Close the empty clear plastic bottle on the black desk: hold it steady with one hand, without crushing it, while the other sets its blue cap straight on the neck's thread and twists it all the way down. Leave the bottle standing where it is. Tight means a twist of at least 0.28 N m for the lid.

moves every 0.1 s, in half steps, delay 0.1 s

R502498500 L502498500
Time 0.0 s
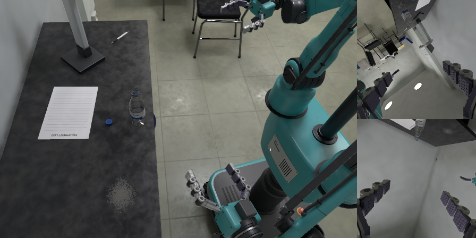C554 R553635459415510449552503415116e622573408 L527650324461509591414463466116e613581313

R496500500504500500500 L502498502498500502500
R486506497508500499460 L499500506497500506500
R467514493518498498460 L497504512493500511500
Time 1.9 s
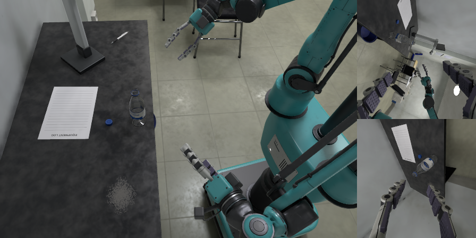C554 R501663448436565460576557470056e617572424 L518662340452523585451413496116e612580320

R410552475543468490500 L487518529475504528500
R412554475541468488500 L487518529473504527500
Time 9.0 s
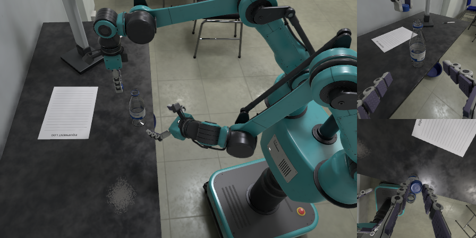C554 R457677420499600500476500597030e563592422 L489704400436553556559488580116e587595351

R572498503500474498500 L470528541479510512500
R548506503500484498500 L477518528483506508500
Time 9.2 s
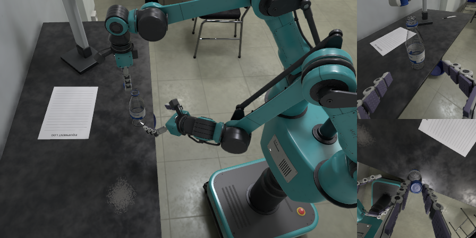C554 R464677420499600500468500595030e568588422 L486707404436555554562496578116e585597354

R528504501 L486510515491504505500
hold
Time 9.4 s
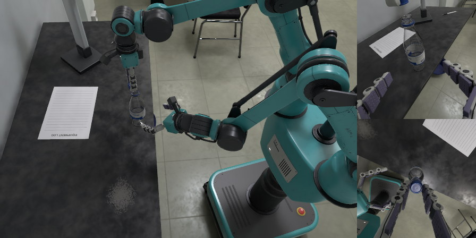C554 R466678420500600500465500594030e570587422 L485708406436555553563499577116e584598355

R508498499500498500500 L500498502
hold
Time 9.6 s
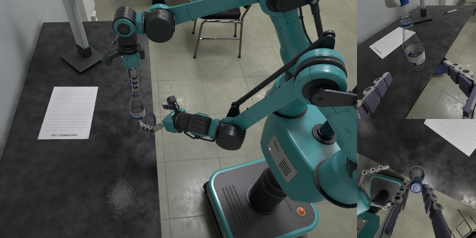C554 R467678420500600500465500594030e570587422 L484708406436555553564500577116e584599355

hold
hold
R502496498500478500500 L489504509
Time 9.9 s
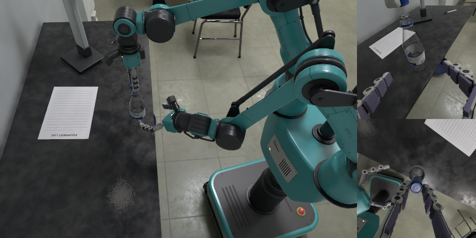C554 R467678421500600500464500593030e570587422 L484708406436555553564500577116e584599356

R502498498500452500500 L474514521
R502498498500414500500 L450528541
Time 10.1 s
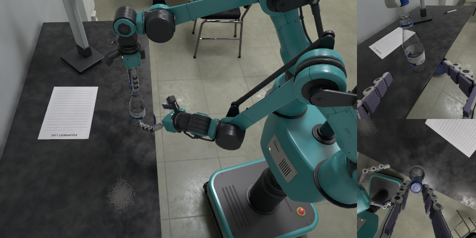C554 R467678420500600500452500588030e570587422 L482710408436555553564500577116e583600356

R500500500500384500500 L432536556500500500472
R502500500500364500500 L425540563
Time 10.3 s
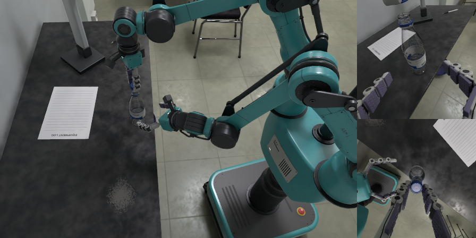C554 R467678420500600500434500575030e570587422 L478712411436555553564500577116e580604358

R502500500500354500500 L428536559
R502500498500350500500 L445526547
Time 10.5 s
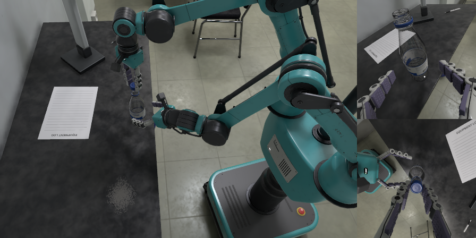C554 R467679421500600500411501546030e570587422 L472715416436555553564500577087e577609361

R502498498500348500500 L462516534500500500483
R502498498500348502500 L480506518
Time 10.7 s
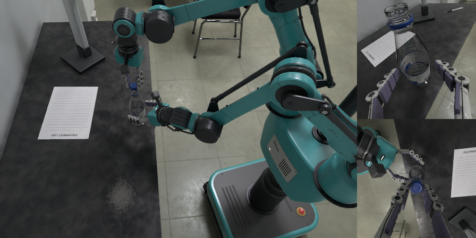C554 R467679421501600500400501508030e569587422 L468717420436555553564500577077e575612363

R504500498500352502500 L491502509500500500483
R504500498500370502500
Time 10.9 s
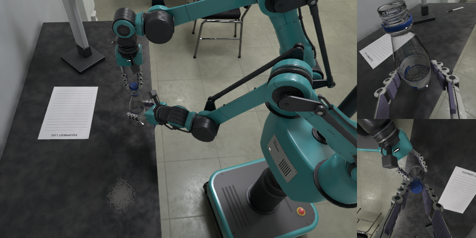C554 R467679421500600500405500469030e570587422 L467718421436556553564500577061e574613363

R504500498500396500500 L500496500
R502498500500432500500 L500496500500500502497
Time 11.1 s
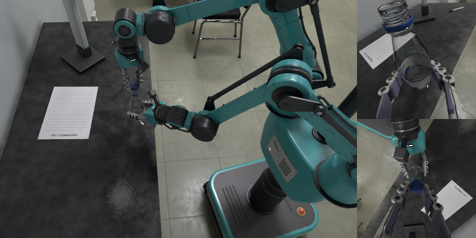C554 R467679421500600500420500441030e570587422 L467718421436556553564500577061e574614363

hold
L502496498500500502496
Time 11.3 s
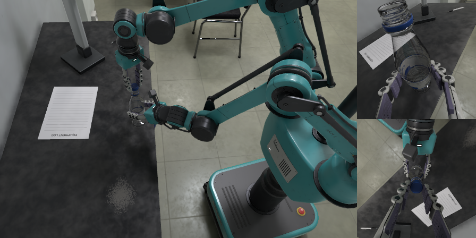C554 R467679421500600500429500430030e569587422 L467718421436555553564500577061e574614363

L502496498500500500509
hold
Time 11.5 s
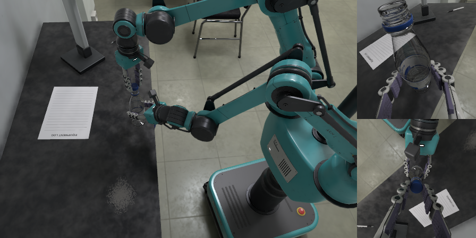C554 R467679421500600500430500429030e569587422 L467718421436555553564500577060e574614363

L502496498500500500490
L502496498500500500509
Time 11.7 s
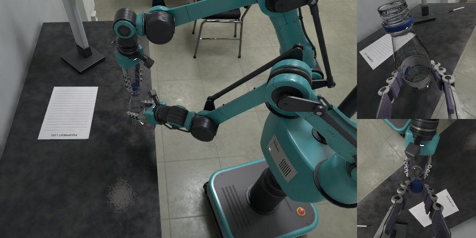C554 R467679421500600500430500429030e569587422 L467718421436555553564500577061e574614363

hold
L502496498500500500490
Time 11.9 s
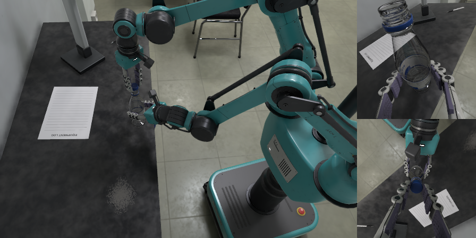C554 R467679421500600500430500429030e569587422 L467718421436555553564500577061e574614363

L502496498500500500509
hold
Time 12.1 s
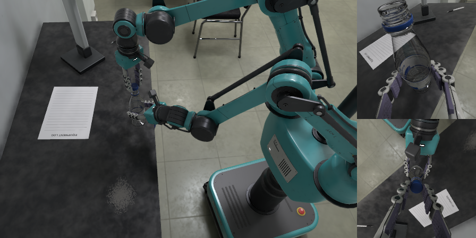C554 R467679421500600500430500429030e569587422 L467718421436555553564500577061e574614363

hold
R502504498
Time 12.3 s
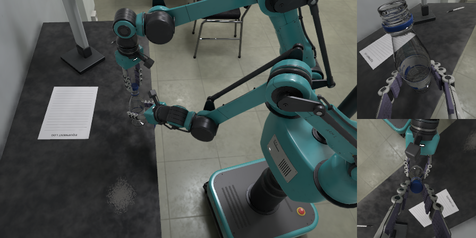C554 R467679421500600500430500429030e569587422 L467718421436556553564500577061e574614363

R502510500500498500500
R502516500500490500500
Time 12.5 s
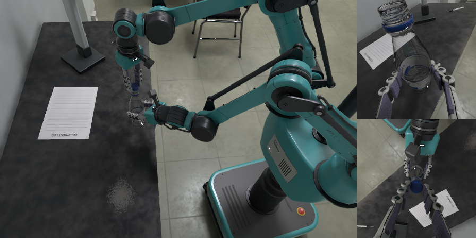C554 R467680421500600500430500429030e569587422 L467718421436556553564500577061e574614363

R502514500500480500500
R502512498500468500500
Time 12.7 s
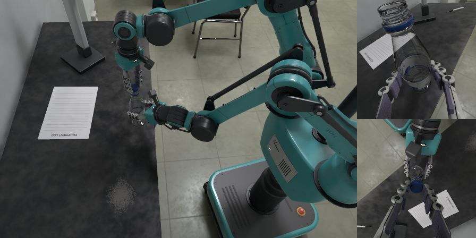C554 R467682421500600500434500425030e569587422 L467718421436556553564500577061e574614363

R502508498500458500500
R502508498500450500500
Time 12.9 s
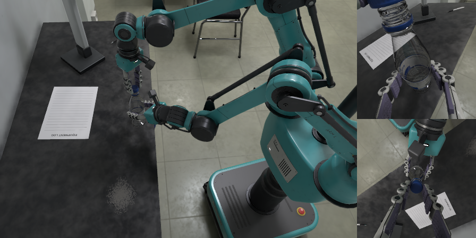C554 R467683421500600500440500420030e568588422 L467718421436556553564500577061e574614363

R502506498500448500500
R502506498500456500500
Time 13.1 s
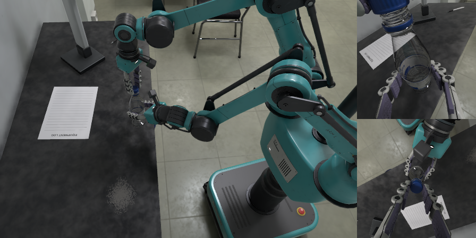C554 R467684421500600500452500412030e568588422 L467718421436556553564500577061e574614363

R502506498500468500500
hold
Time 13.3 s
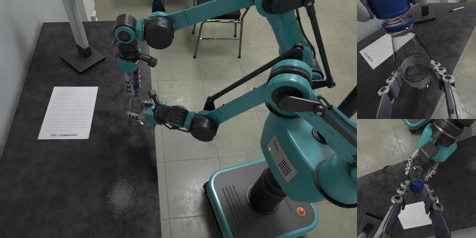C554 R467685421500600500461500408030e568588422 L467718421436556553564500577061e574613363

hold
R502500498500496500500 L502496500
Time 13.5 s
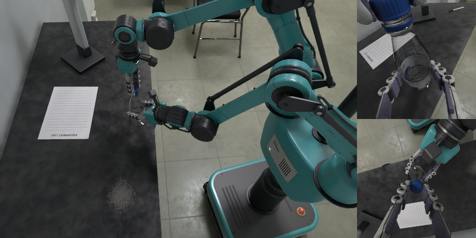C554 R467685421500600500465500406030e568588422 L467718421436556553564500577061e574614363

hold
hold
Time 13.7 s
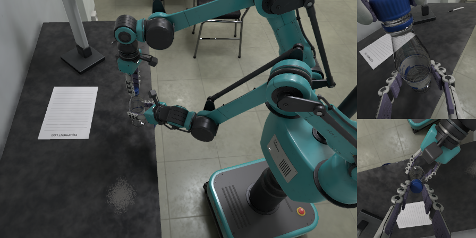C554 R467685421500600500466500406030e568588422 L467718421436556553564500577061e574614363

hold
R502500498500532500500
R502500500500564500500
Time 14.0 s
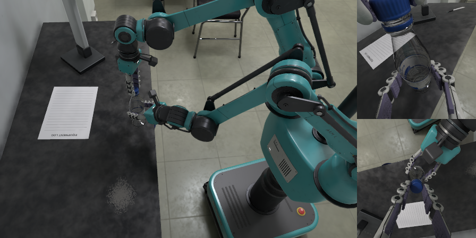C554 R467685421500600500465500406030e568588422 L467718421436556553564500577061e574614363

R502500500500604500500
R502502500500630500500
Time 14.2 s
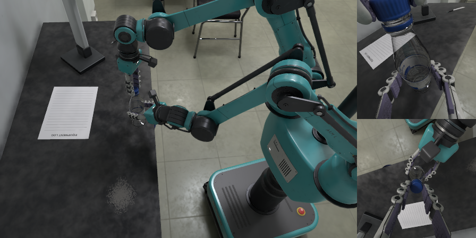C554 R467685421500600500444500417030e568588422 L467718421436556553564500577061e574614363

R502502498500648500500
R502502498500656500500
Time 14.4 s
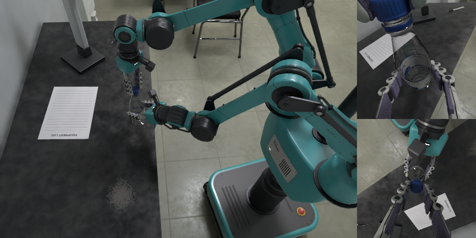C554 R467685421500600500424500435030e567588422 L467718421436556553564500577061e574614363

R502502498500658500500
R502502498500660500500
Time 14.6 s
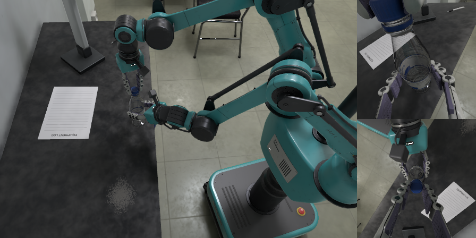C554 R467685421500600500402500480030e567588422 L467718421436556553564500577061e574614363

R502502500500660500500
R502502500500660500500
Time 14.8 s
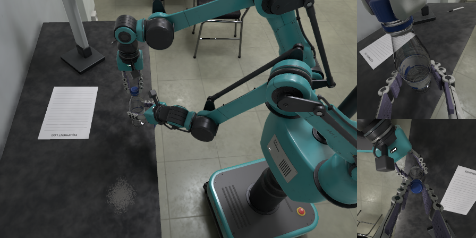C554 R467685421500600500402500521030e567588422 L467718421436556553564500577061e574614363

R502504500500660500500
R502504498500660500500
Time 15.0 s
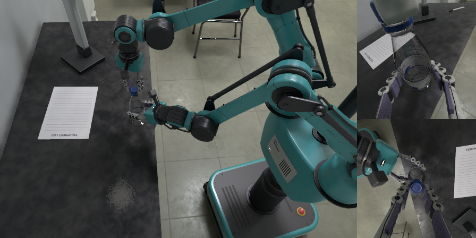C554 R467685421500600500419500559030e567588422 L467718421436556553564500577061e574614363

R502504498500660500500
R502504498500660500500
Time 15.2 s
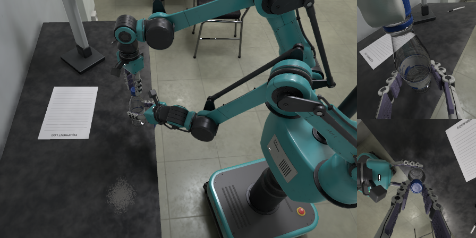C554 R467685421500600500441500581030e567588422 L467718421436556553564500577061e574614363

R502504498500660500500
R502504498500660500500
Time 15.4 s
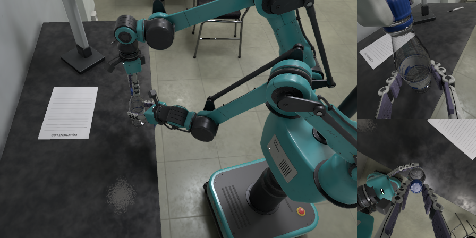C554 R467685421500600500478500598030e568588422 L467718421436556553564500577061e574614363

R504504498500660500500
R504504498500662500500
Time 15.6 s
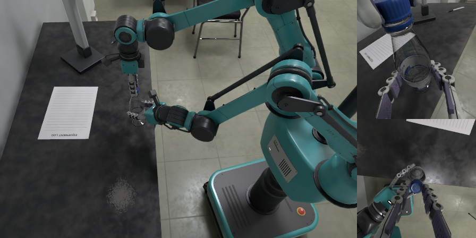C554 R467685421500600500520500598030e568588422 L467718421436555553564500577061e574614363

R504506498500662500500
R502506498500660500500
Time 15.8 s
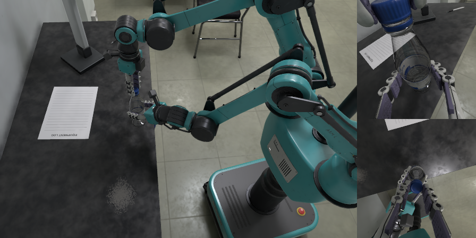C554 R467685421500600500558500582030e568588422 L467718421436555553564500577061e574614363

R502506498500660500500
R502506498500658500500
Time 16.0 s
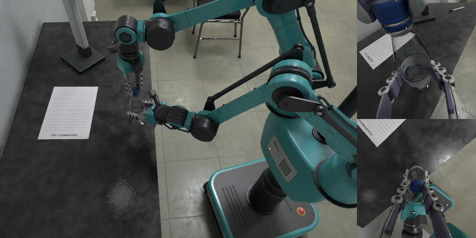C554 R467685421500600500586500551030e568588422 L467718421436556553564500577061e574614363

R502506498500646500500
R502506498500630500500
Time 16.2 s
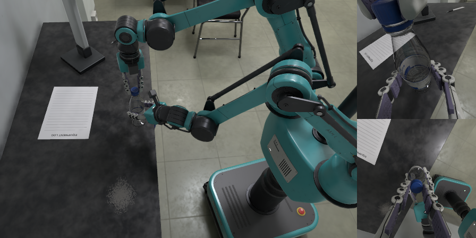C554 R467685421500600500599500513030e568588422 L467718421436556553564500577061e574614363

R502506498500602500500
R502506498500578500500
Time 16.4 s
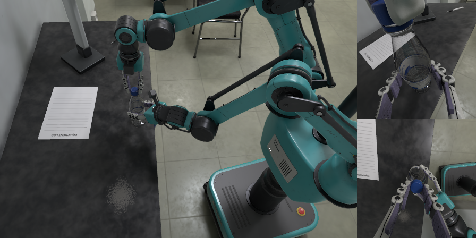C554 R467685421500600500598500480030e568588422 L467718421436556553564500577061e574614363

R502506498500556500500
R502506498500540500500
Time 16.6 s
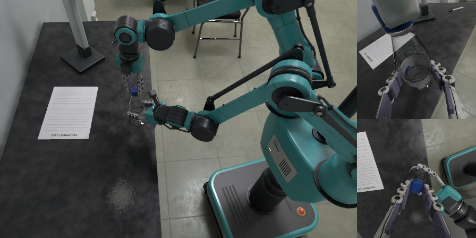C554 R467685421500600500591500458030e568588422 L467718421436556553564500577061e574614363

R502506498500526500500
hold
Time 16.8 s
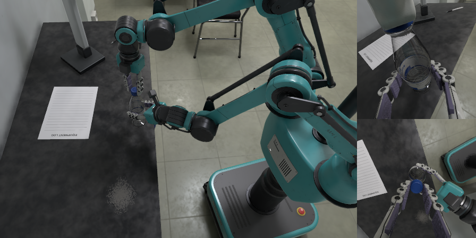C554 R467685421500600500588500453030e568588422 L467718421437556554565500576062e574614363

L502496498500496502507
hold
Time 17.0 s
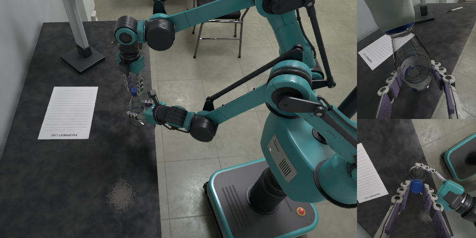C554 R467685421500600500587500451030e568588422 L467718421437555554565500576062e574614363

hold
hold
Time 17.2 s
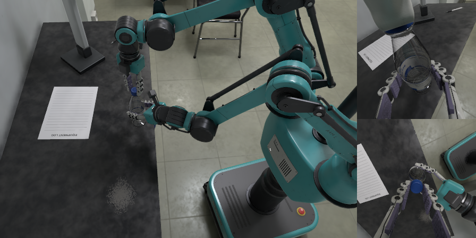C554 R467685421500600500587500451030e568588422 L467718421437555554565500576061e574614363

hold
hold
R500506500500506500516 L502496498500496500519
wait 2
